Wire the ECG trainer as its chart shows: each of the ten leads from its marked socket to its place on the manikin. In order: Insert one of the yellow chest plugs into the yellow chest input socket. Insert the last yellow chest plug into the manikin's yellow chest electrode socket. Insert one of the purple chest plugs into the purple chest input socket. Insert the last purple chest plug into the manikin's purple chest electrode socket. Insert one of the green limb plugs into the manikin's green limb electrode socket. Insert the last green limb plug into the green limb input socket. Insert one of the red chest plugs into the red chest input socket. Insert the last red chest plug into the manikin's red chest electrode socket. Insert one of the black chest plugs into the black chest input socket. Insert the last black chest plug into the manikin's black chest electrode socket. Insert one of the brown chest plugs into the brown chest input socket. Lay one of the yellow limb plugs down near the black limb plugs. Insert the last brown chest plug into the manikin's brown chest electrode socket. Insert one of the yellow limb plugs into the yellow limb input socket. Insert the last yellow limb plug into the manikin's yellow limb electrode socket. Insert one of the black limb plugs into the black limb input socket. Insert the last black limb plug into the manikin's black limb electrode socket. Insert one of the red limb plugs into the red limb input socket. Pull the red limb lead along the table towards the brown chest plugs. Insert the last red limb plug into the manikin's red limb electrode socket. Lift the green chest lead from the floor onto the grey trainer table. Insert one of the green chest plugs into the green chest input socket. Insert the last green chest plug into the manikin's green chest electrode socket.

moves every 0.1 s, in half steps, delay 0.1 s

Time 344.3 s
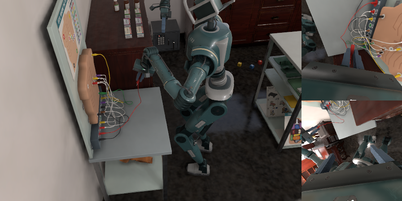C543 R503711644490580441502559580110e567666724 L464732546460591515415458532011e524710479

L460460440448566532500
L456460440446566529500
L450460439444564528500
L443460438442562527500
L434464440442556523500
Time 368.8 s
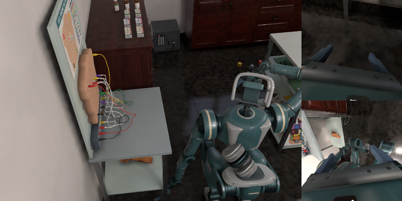C543 R631804603441580490577559524110e728759569 L479986514419556481487514598110e539881526

B508501500
B519503500
B531506500
B543508500
B552510501
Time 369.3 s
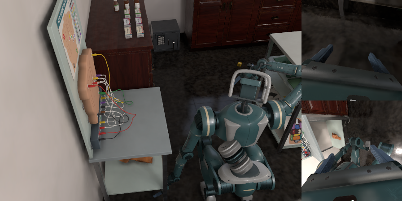C543 R628804617441580490577559524110e725759581 L475986528419556481487514598110e536881537

B558511501
B564512500
B565511500
B566511500
B563511500
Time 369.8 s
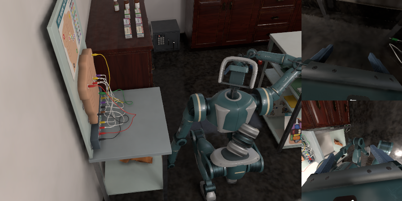C543 R619804647441580490577559524110e716759613 L467986558419556481486514598110e527881570

B558511500
B551510501
B543508501
B532506500
B520503500
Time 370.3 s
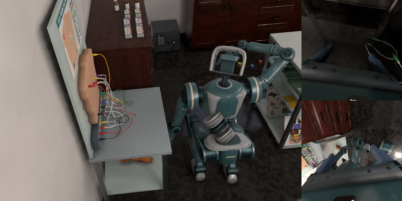C543 R612804673441580490577559524110e709759638 L460986583419556481486514598110e520881595

B508501500
hold
hold
hold
hold
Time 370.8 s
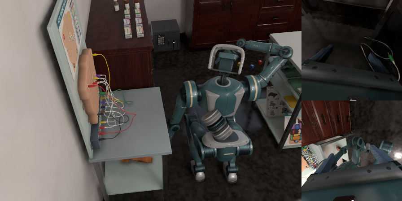C543 R612804674441580490577559524110e708759640 L460986584419556481486514598110e520881596

L500500500
hold
hold
hold
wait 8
B503501500
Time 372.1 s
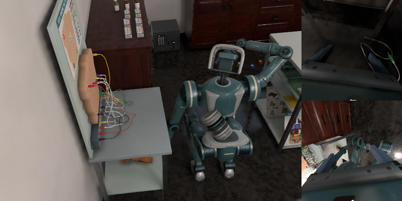C543 R612804674441580490577559524110e708759640 L460986585420556481487514598110e518881596

B507503500
B510504500
B512504500
B513504500
B513505500
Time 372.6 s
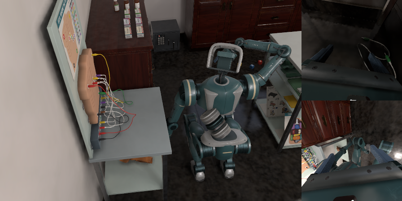C543 R609804680441580490577559524110e706759645 L457986590420556481487514598110e516881601

B513505500
B512505500
B511504500
B508503500
B505502500
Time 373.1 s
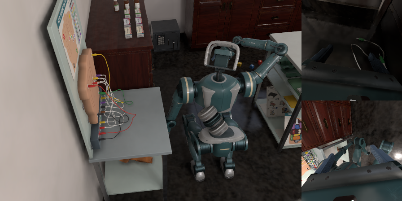C543 R606804685441580490577559524110e703759651 L455986595420556481486514598110e513881607

hold
hold
hold
L502502501
L504506500502500496500
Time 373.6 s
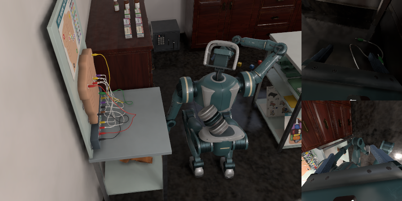C543 R606804685441580490577559524110e703759651 L454986596420556481486514598110e513881607

L506508501501500494500
L504510500501498494500
L508512502502498492500
L510512503502498492500
L506510501501498494500
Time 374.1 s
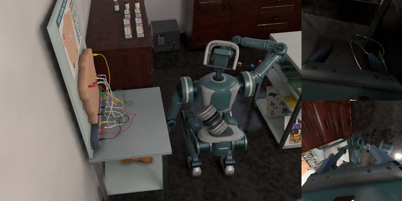C543 R606804685441580490577559524110e703759651 L456989596424562481486513598110e512881607

L512512504504500493500
L508510502504500493500
L506510501502498492500
L511512501502498492500
L510510503501498494500
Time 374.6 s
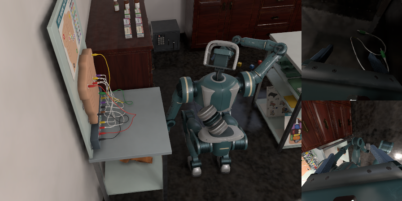C543 R606804685441580490577559524110e703759651 L459991596428567481486512598110e511881607

L509510500501500494500
L510510503502500492500
L509510500502498492500
L508510502502498492500
L510510503502498492500
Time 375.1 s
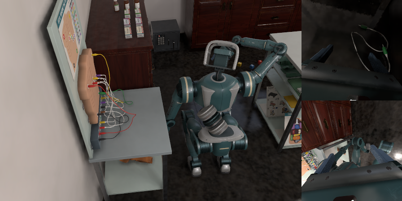C543 R606804685441580490577559524110e703759651 L461994597433572481486512598110e511881607

L508510502
L506508501502498496500
L506504501502500496500
hold
L498500499
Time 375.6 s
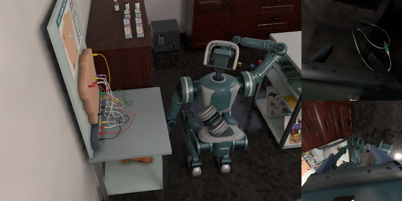C543 R606804685441580490577559524110e703759651 L462995597435574482485511598110e511881607

hold
hold
hold
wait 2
L502500501
L505500503
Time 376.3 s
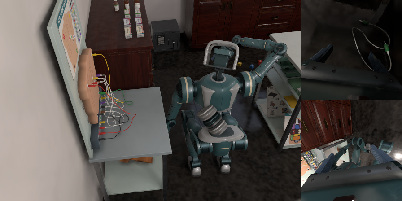C543 R606804685441580490577559524110e703759651 L463996597435574482485511598110e513881608

L505500503
L503502504498500499500
hold
L502502505
L500500504500502500500
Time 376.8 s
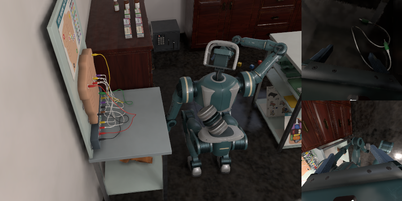C543 R606804685441580490577559524110e703759651 L463996598436574481485512598110e514881608

L502500505499502497500
hold
L496500503
L503502504500502500500
L502502505500502500500
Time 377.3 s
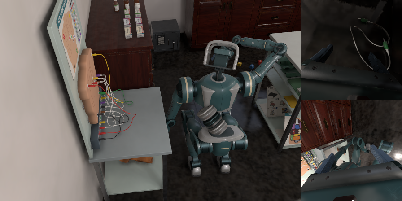C543 R606804685441580490577559524110e703759651 L464996599436575482487513598110e512881608

L501500503498502499500
L502502505
hold
L502502501501500498500
hold
